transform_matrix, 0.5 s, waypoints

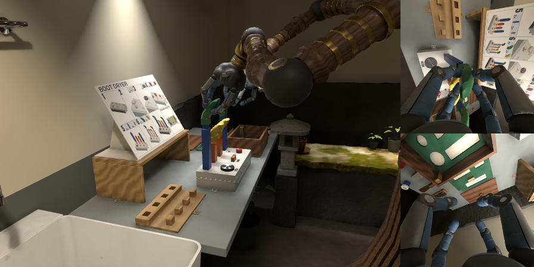R 680 -458 268, 51 -18 -84, 85 21 48, 70, tips 0 -45 178, 45 0 179, 0 45 179, -45 0 179. L 686 36 327, 54 -5 -84, 65 65 39, 32, tips 0 26 178, 27 0 178, 2 -26 178, -27 1 178. Base. Camera 416 1149 555, 27 -92 -28, -96 -27 -3
right matrix: -0.091 0.853 0.514 0.680 0.960 0.213 -0.182 -0.458 -0.265 0.477 -0.838 0.268; gripper: 0.070; thumb: 0.000 -0.045 0.178; index: 0.045 0.000 0.179; middle: 0.000 0.045 0.179; ring: -0.045 0.000 0.179
left matrix: -0.528 0.654 0.541 0.686 0.758 0.650 -0.046 0.036 -0.382 0.386 -0.840 0.327; gripper: 0.032; thumb: 0.000 0.026 0.178; index: 0.027 0.000 0.178; middle: 0.002 -0.026 0.178; ring: -0.027 0.001 0.178
base: 0.000 0.000 0.000

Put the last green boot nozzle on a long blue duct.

right matrix: -0.091 0.853 0.514 0.680 0.960 0.213 -0.182 -0.457 -0.265 0.477 -0.838 0.269
left matrix: -0.528 0.655 0.541 0.686 0.758 0.650 -0.046 0.037 -0.382 0.385 -0.840 0.313; gripper: 0.019; thumb: 0.001 0.013 0.171; index: 0.005 0.007 0.167; middle: -0.003 -0.009 0.169; ring: -0.004 -0.003 0.166
base: -0.001 0.000 0.000
